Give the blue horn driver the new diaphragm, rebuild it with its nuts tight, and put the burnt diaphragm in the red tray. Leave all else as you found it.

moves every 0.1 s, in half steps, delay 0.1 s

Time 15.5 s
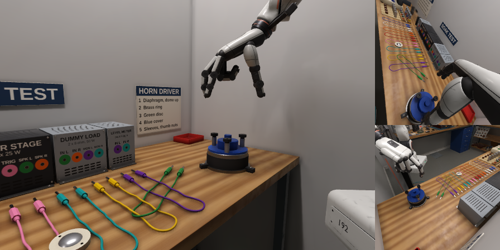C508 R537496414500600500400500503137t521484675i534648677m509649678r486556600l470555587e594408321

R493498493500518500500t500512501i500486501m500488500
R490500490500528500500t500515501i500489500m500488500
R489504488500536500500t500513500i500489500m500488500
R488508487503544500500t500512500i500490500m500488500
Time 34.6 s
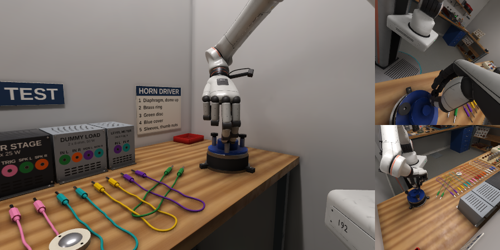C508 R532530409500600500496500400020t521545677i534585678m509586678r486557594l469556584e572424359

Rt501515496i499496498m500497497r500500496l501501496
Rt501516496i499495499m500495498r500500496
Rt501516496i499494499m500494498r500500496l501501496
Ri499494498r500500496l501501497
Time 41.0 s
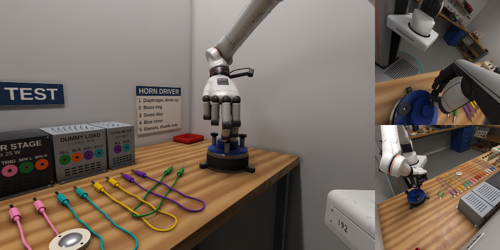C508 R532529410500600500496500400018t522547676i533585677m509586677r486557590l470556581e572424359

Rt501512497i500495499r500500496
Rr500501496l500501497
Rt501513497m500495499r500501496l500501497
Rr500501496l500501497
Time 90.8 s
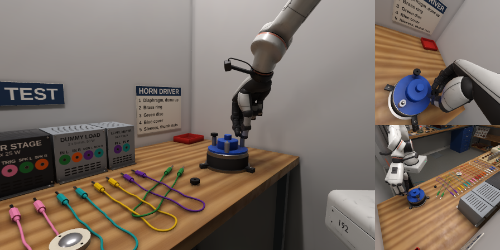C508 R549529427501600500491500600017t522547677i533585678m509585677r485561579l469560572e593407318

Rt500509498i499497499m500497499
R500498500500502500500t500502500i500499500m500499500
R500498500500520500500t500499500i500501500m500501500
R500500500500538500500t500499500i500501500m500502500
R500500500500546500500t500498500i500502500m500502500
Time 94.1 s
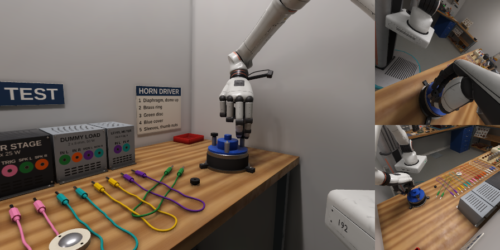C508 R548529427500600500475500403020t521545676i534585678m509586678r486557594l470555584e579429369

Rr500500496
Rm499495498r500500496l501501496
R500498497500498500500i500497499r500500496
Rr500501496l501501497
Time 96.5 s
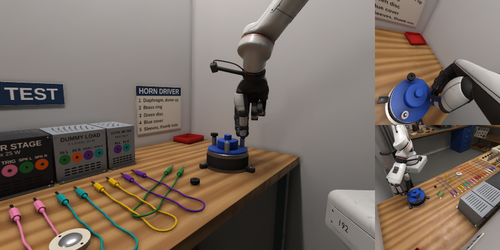C508 R549529427501600499514500599017t522547676i533585678m509584678r485561579l469560572e591408321

R500498500503462503500
R501498501503480503500
hold
hold
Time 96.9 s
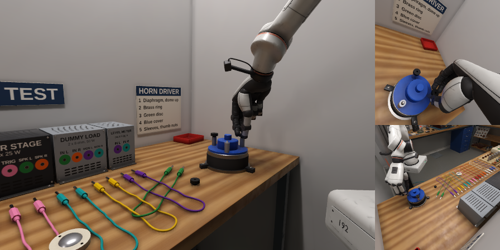C508 R549529427501600500491500600017t522547676i533585678m509584678r485561579l469560572e593407318

R500498500t498511497i500497499m500495498
R500498500499504501500t499504499i500499499m500498499
R500498500499520501500t500499500i500501500m500501500
R500498500500538500500t500499500m500501500
R500498500501548499500t500498500i500502500m500501500
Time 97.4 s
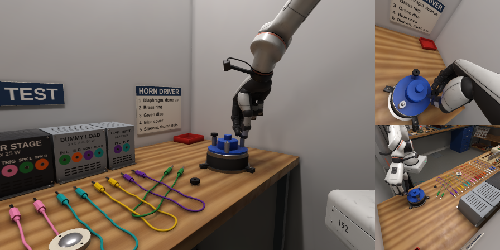C508 R549529427500600499497501600019t522546676i534585678m509586678r485561579l469560572e593407318

R500500500501548499500t501498500i500503500m500502500
R500500500500554500500t501495500i500506500m500506500r500499501l500499501
R500500500499572499500t500495500i500506500m500506500r500500505l501498505
R499500501499590499500t500497500r500498505l500498504
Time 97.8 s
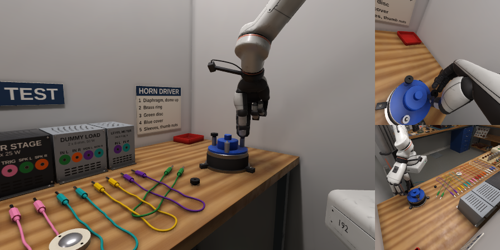C508 R549529427499600500534500594026t522542677i534589678m509589678r486560580l469560572e590408322

R497502500499598499500i500501500r500498509l501498507
R499502499497606497500r500498507l500500505
R499502499497610497500r500499507l500501504
R499502499499612499500r500500503l501500502
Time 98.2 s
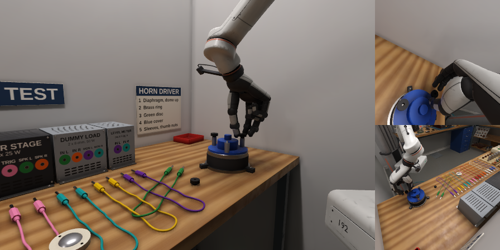C508 R549529428499600501588500547033t522539676i534593678m509593678r486558589l469557580e577413337

R500502497497616500500r500500503l501500502
R501504499497616500500l501499501
R501504499497614500500l500499501
R500502497497612503500l500499501
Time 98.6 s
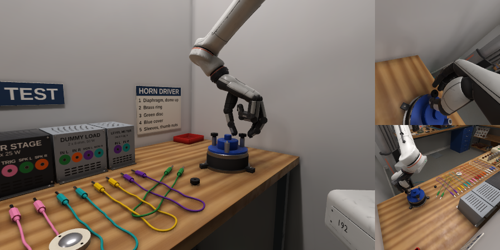C508 R549529428500600501593500463033t522539676i534593678m509593678r486557594l469557583e567423355

R500500497498614504500
R501500499500614503500l501499501
R503500497500614503500l501499501
R503498497500610503500
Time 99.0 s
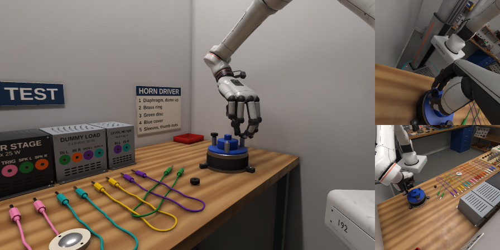C508 R548529427501600501543500410033t522539676i534593678m509593678r486557594l469556584e571431368

R501496499498580504500
R500496500500538506500
hold
hold
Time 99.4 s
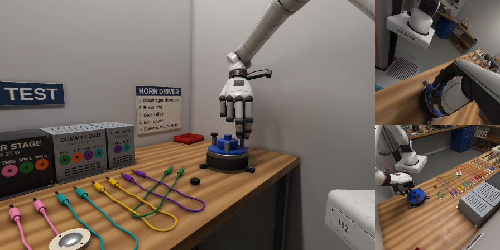C508 R549529427501600499476500403033t522539676i534593678m509593678r486557594l470555584e579429369

Rm500499500
Rt500506500i500494500m500494500
Rt500511500i500490500
Rt499504500i500495500m500494500
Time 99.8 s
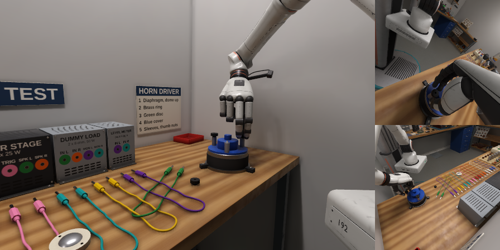C508 R549529427500600500475500403030t522541677i534591678m509591678r486557594l470555584e579429369

Ri500496500m500495500
Rt500504499i500498499m500498499r500500499
Rt501509498i499496499m500497498r500500496l501501497
Rt501511497l501501496
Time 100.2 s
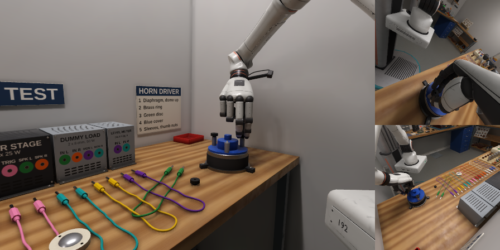C508 R549529427500600500475500403019t522545677i534585678m509586678r486557594l470555584e579429369

Rt501511497i499495498m500495498r500500496
Ri499494498r500500496l501501496
Rr500500496
R500498497r500501496l500501497
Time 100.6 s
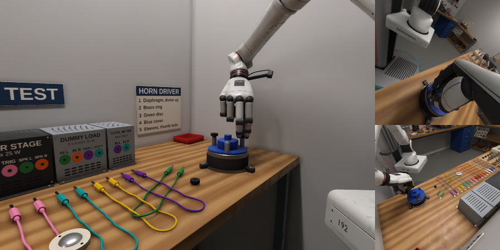C508 R549529428500600500475500403017t522547676i534585678m509585678r486557588l470557579e579429369

Rr500501496l500501497
R500498497500470500500
R500498497500426500500r500501496l500501497
R500498497501400499500t501512497m499495498l500501497
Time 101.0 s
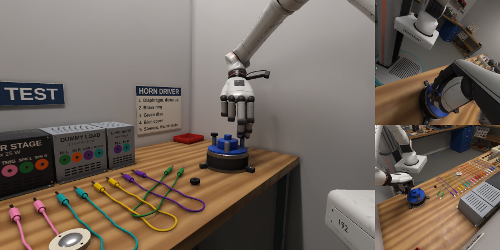C508 R549529427499600500492500400017t522546676i534585678m509585678r486558584l470558575e578429369

R500498497500390497500t501514496i499494498m499494498r499501497
R500498497500382497500t501515496i499493498r499502498
R499498499500382497500
R501498499500386497500t500515496r500502499
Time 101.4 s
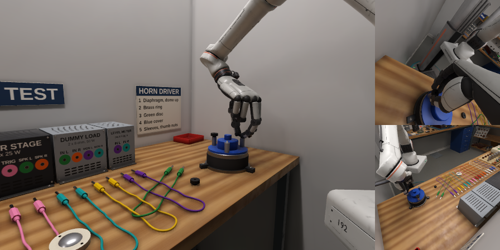C508 R548529427498600500569501428017t522547676i534584678m508584678r486560580l469559573e569429364

R501498499500386497500
R501498499500386497500
R501498499503384497500
R501498499503388500500
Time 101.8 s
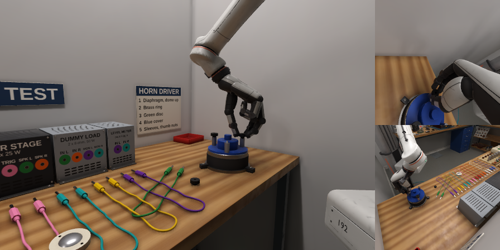C508 R548529427499600499600501495016t522547677i534584678m508584678r486561580l469559572e569419350

R503496497503388500500
R503498497501392499500
R501498499503396500500
R501498499501404501500
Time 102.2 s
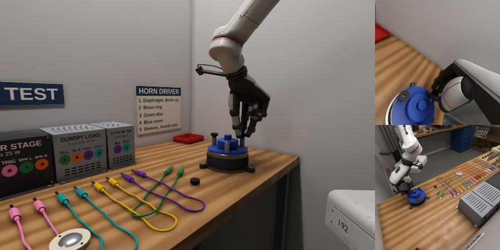C508 R548529427501600499563501577016t522546677i534583678m508584678r486561580l469559572e581410332

R503498497501424501500
R501498499503444503500
R501498499503450503500
R501498499501452501500
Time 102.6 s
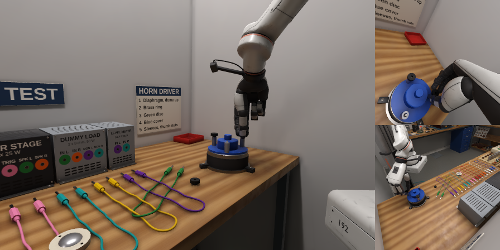C508 R548529427501600499518501598016t522547677i534584678m508584678r486561580l469559572e591408321

R503498500501460501500
R503498500501480501500
R501498501500494503500
hold
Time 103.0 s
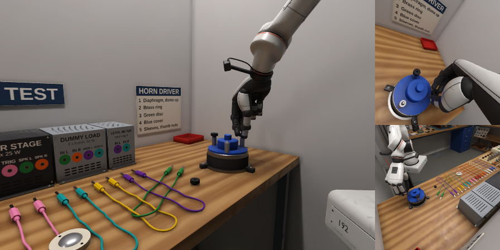C508 R548529427501600500491500600016t522547677i534584678m508584678r486561580l469559572e593407318

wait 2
Rt500509498i499496499m500497499
R500498500500502500500t500502500i500499500m500499500
R500498500500520500500t500499500i500501500m500501500
R500500500500538500500t500499500i500501500m500502500
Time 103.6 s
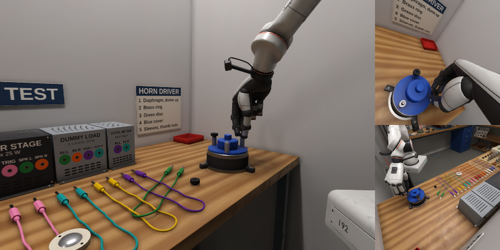C508 R549529427500600500491500600017t522546677i534584678m508584678r486561580l469559572e593407318

R500500500501546499500t500498500i500502500m500502500
R500498500501548499500t500498500i500503500m500503500
R500498500501554499500t500494500i500507500m500506500r500499502l501498503
R500500500499572499500r500495505l501496504
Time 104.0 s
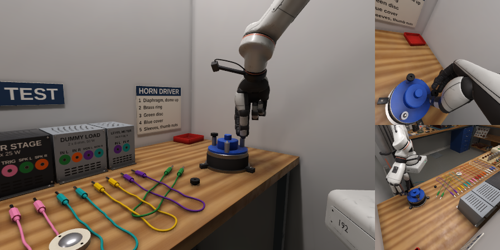C508 R549529427500600500519500598022t522544677i534586678m508587678r486561580l469559572e591408321

R499500499499590499500t500498500r500497508l501498507
R499502499499598499500m501502500r500499505l500499505
R499502499499606499500r500500503
R499502499497610497500r500500503l500500502
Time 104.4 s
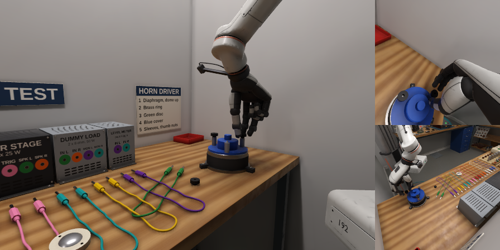C508 R549529427499600501577500564032t522539677i534593678m508593678r486557587l469556579e581411332

R499504499496614498500l501500502
R500504500497612500500r500500503l501500502
R501502499497612500500r500500503l501500503
R500502497497614500500r500500503
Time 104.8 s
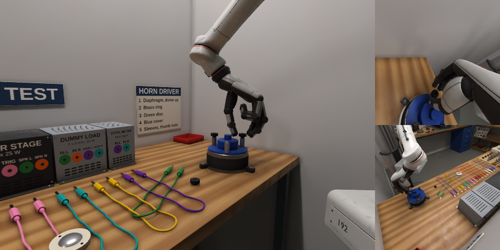C508 R549529427500600501600500495033t522540677i534593678m509594678r486557590l469556581e569420351

R500504497499614501500l500500502
R501502499500614503500
R501500499498614504500
R501498499498612504500
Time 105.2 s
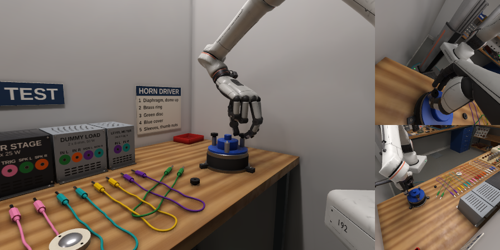C508 R548529427501600501552500415033t522540677i534593678m509594678r486557593l469556584e569430366

R501498499500612503500
R501498499501582504500
R501496499500536506500
hold
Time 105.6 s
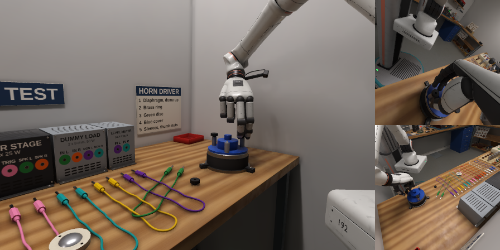C508 R549529427502600500483500401033t522540677i534593678m509594678r486557593l469556584e578429369

hold
Rt500502500i500499500m500499500
Rt500507500i500495500m500494500
hold
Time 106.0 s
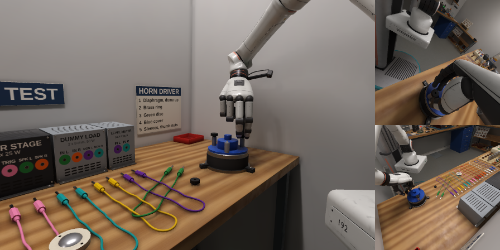C508 R549529427500600499475499403032t522540677i534593678m509594678r486557593l469556584e579429369

Rt499506500i500494500m500494500
Rt500501499i500494500m500494500
Rt500505498i499499499m500499499
Rt501510497i499498499m500497498r500500497l501500498
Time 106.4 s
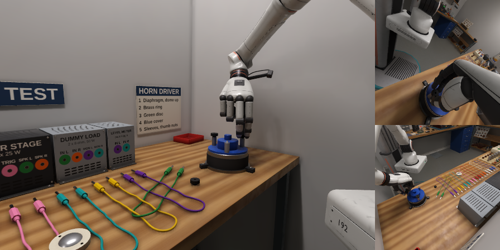C508 R549529428500600500476500403020t521545677i534586678m509586679r486557593l469556584e579429369

Rt501516496i499497498m499495497r500500496l501501496
Rt501516495i499495498m499494497r500500496
Ri499494498m499493497r500500496l501501496
Rt501515496r500500496l501501497
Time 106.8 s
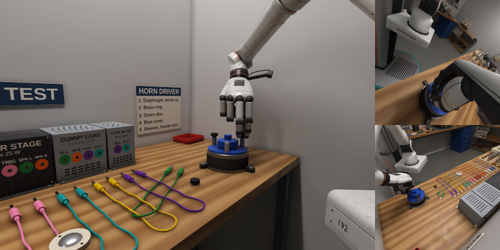C508 R549529428500600500476500403017t522547677i533585677m509586678r486557590l470556581e579429369

Rr500501496l501501497
Rr500501496l500501497
R499498496500472500500i499495499r499501496l500501497
R499498496500428500500
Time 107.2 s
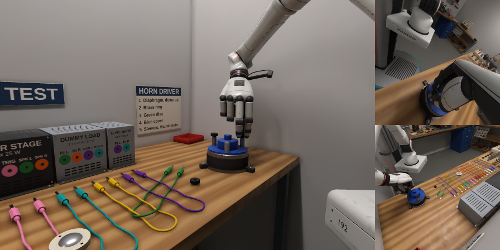C508 R549529428500600500476500403017t521547677i533585677m508586677r486558585l470558577e579429369

R499498496500398500500r499501497l500501497
R499498496501388499500
R500498497500386497500
R500498497499384496500t499515495m500495498r500502499l500500499
